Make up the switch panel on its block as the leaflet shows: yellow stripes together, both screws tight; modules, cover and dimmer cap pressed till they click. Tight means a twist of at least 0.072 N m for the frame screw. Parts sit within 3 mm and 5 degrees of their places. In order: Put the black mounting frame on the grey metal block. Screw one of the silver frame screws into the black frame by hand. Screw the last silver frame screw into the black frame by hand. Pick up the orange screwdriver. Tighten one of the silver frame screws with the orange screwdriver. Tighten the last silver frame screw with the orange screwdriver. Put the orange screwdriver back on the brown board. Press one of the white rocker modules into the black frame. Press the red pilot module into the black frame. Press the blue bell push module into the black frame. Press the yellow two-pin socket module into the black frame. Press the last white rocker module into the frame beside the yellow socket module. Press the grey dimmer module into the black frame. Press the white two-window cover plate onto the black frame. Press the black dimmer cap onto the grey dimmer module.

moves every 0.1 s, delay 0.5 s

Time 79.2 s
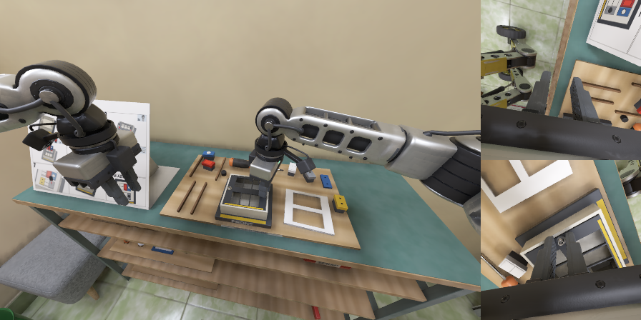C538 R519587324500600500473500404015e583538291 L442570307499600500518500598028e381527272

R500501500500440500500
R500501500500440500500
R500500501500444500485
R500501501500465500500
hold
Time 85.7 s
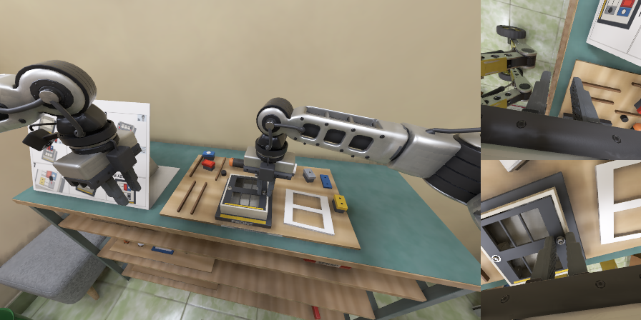C538 R519587324500600500600500495014e583537292 L442570307499600500518500598028e381527272

R500500500500548500500
R500500500500558500500
R500500500500560500500
R500500500500560500500
R500500500500560500500
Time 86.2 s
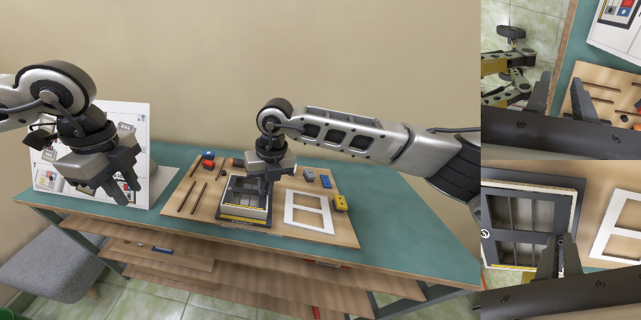C538 R519587324500600500600500509008e583537292 L442570307499600500518500598028e381527272

R500500500500560501500
R500500500500560501500
R500500500500560500500
R500501500500560500500
R500501500500559500500
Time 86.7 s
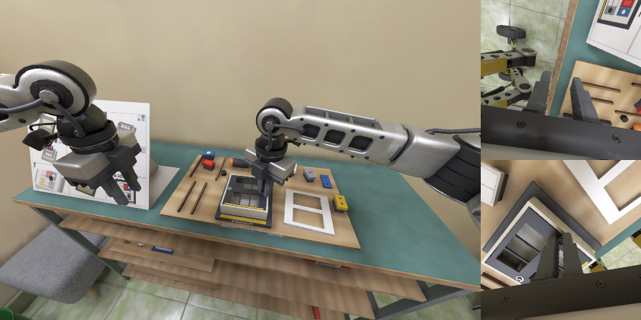C538 R519587324500600500555500416008e583537292 L442570307499600500518500598028e381527272

R500501500500559500500
R500501500500560500500
R500501500500560500500
R500501500500560500500
R500501500500560500500
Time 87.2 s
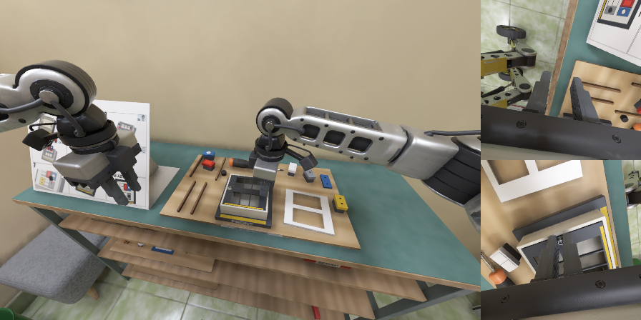C538 R519587324500600501448500415008e583538292 L442570307499600500518500598028e381527272

R500500500500560500500
R500500500500560500500
R500500500500560501500
R500500500500560501500
R500500500500560500500
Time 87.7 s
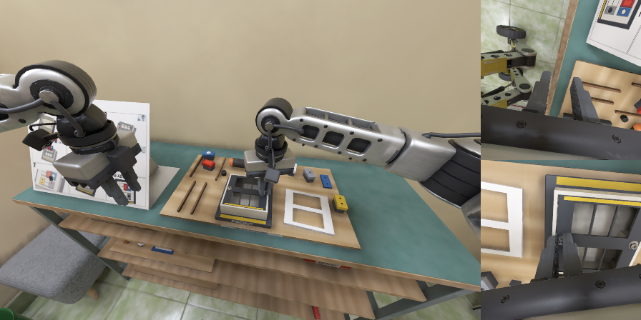C538 R519587324500600500400500510008e583539292 L442570307499600500518500598028e381527272

R500500500500555500500
R500500500500535500500
hold
hold
hold
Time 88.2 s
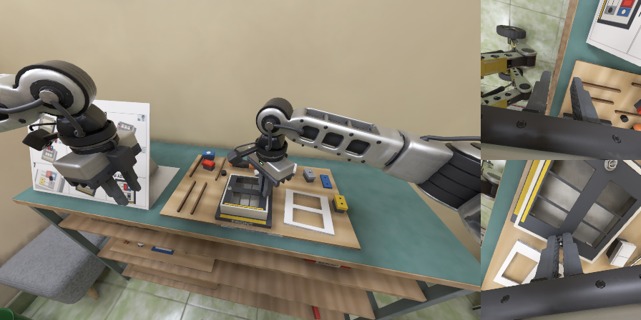C538 R519587324500600500466500594008e583541291 L442570307499600500518500598028e381527272

R500500500500500500514
R500500500500500500507
hold
hold
R500500500500487500500
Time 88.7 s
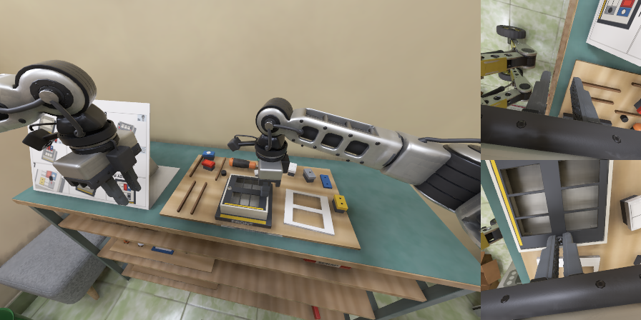C538 R519587324500600500507500600008e583541291 L442570307499600500518500598028e381527272

R500500500500463500500
R500500500500446500500
R500500500500441500500
R500501500500440500500
R500501500500440500500
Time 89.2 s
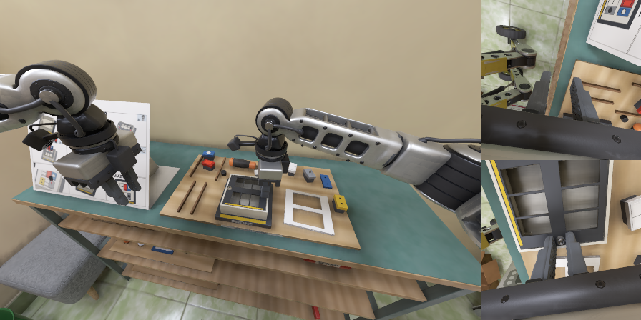C538 R519587324500600500500500600015e583541291 L442570307499600500518500598028e381527272

R500500500500440500500
R501500501500440500500
R500500500500440500500
R500500500501441500500
R500500500501440500500
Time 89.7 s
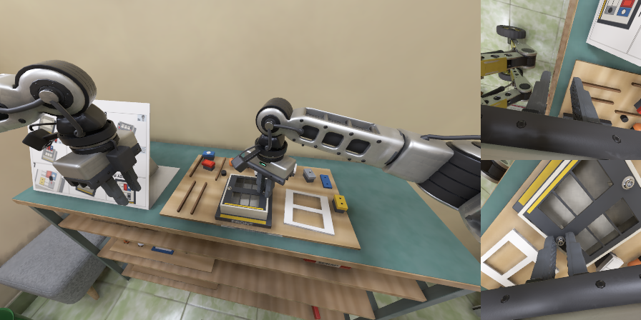C538 R519587324500600500412500548014e583540292 L442570307499600500518500598028e381527272

R500500500500440500500
R500501500500440500500
R500501500500440500500
R501501500500441500500
R500501500500441500500
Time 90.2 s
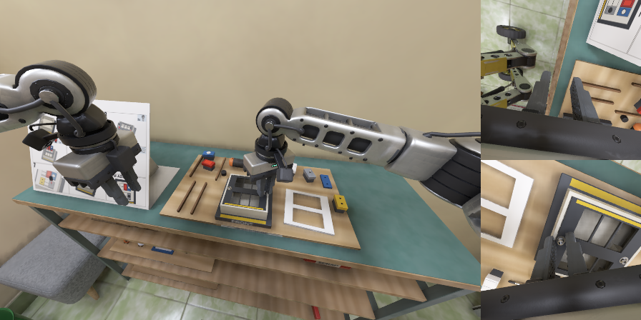C538 R519587324500600501419500441015e583539291 L442570307499600500518500598028e381527272

R500501500500440500500
R500501500500440500500
R500500501501440500500
R501500501501440500500
R501501500500440500500
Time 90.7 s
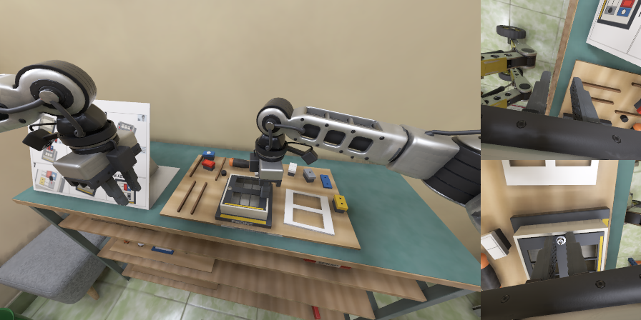C538 R519587324499600500517500402015e583538292 L442570307499600500518500598028e381527272

R500501500500440500500
R500501500500454500485
R499501501500478500500
R499501501500494500500
hold
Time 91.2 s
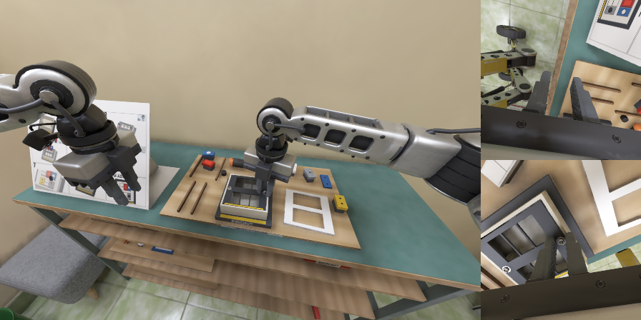C538 R519587324499600500596501474015e583537291 L442570307499600500518500598028e381527272

R500501501500514500500
R500501501500538500500
R500501501500555500500
R500501501500560500500
R500501501500561500500
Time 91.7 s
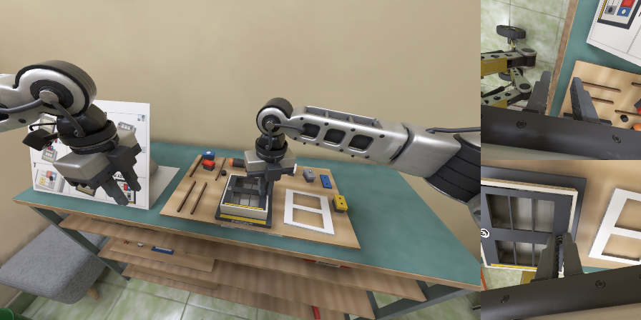C538 R519587324500600499599500516008e583537292 L442570307499600500518500598028e381527272

R500501501500561500500
R500501500500561500500
R500501500500561500500
R500501500500560500500
R500500500500560500500
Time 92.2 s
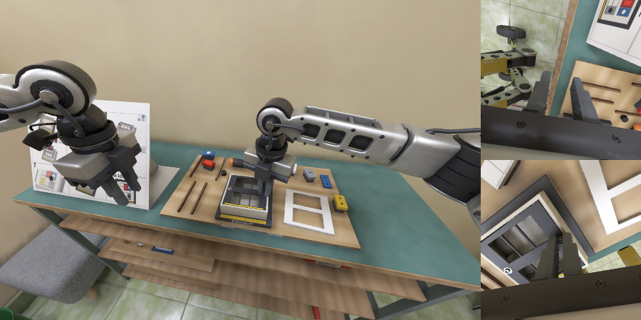C538 R519587324499600500573500431008e583537292 L442570307499600500518500598028e381527272

R500501500500560500500
R500500500500560500500
R500501500500560500500
R500500500500560500500
R500501500499559500500
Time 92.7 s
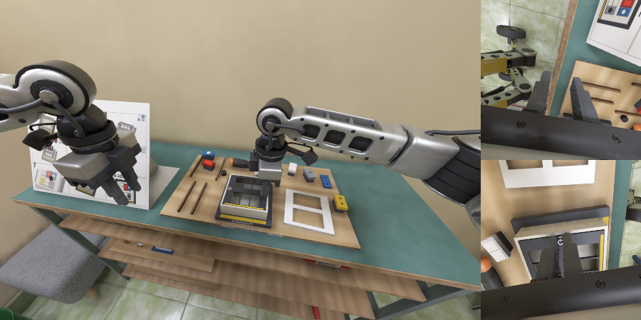C538 R519587324500600500468500405008e583538291 L442570307499600500518500598028e381527272

R500501500499559500500
R500500499500560500500
R500500499500560500500
R500500499500560500500
R500500500500560500500
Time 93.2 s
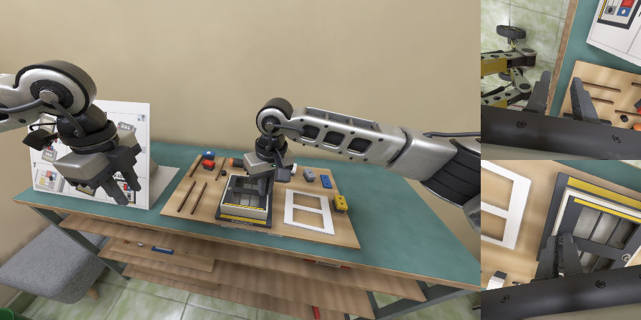C538 R519587324500600500401500487008e583539292 L442570307499600500518500598028e381527272

R499500500500560500500
R499500500500560500500
R499500500500546501500
R499500500500522501500
hold
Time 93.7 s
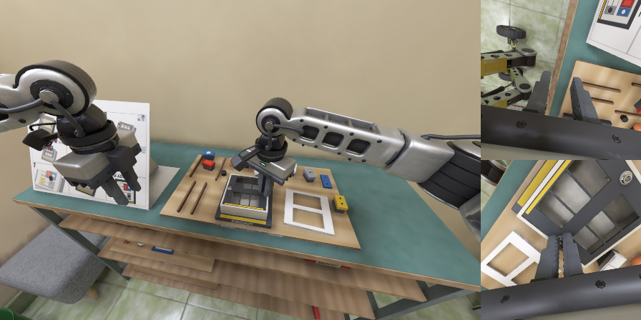C538 R519587324500600500446500584008e583540291 L442570307499600500518500598028e381527272

hold
R499500500500500500515
R499500500500500500507
R500500500500496500500
R501500500500475500500
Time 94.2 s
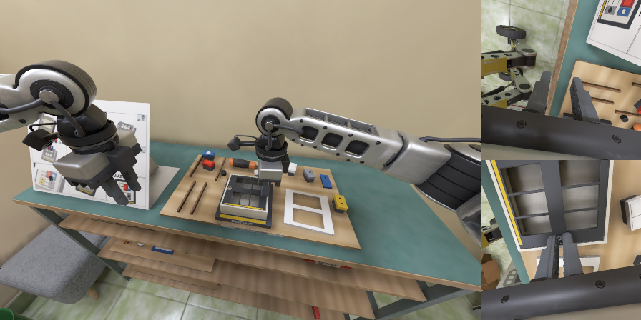C538 R519587324500600500507500600008e582541291 L442570307499600500518500598028e381527272

R501500500500453500500
R500501500500442500500
R500501500500440500500
R500500500500440500500
R501500501500440500500
